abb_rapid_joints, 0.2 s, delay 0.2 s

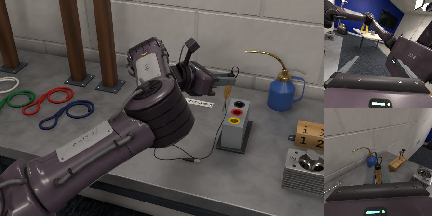R joints 120 45 -127 84 -60 -48 -20, 704 -449 196, 69 -66 -31, -68 -73 6, 16. L joints 59 55 -37 111 -62 65 -104, 364 64 274, -48 -87 -11, -85 43 29, 110. Torso joints 555. Camera -248 -631 782, 76 29 -58, 35 -94 -2
T_ROB_R: MoveAbsJ [120.4,44.8,-127.2,83.8,-60.5,-48.2,-19.9], vmax, fine, tool0;
T_ROB_R: g_MoveTo 16.4;
T_ROB_L: MoveAbsJ [59.3,54.7,-37.4,111.1,-61.8,64.8,-104.3], vmax, fine, tool0;
T_ROB_L: g_MoveTo 110.0;
Set_torso [554.8];

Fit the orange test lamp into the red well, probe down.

T_ROB_R: MoveAbsJ [116.0,49.1,-128.7,84.8,-42.7,-61.4,-28.9], vmax, fine, tool0;
T_ROB_R: g_MoveTo 0.0;
T_ROB_L: MoveAbsJ [59.2,54.7,-37.4,111.2,-61.8,64.8,-104.4], vmax, fine, tool0;
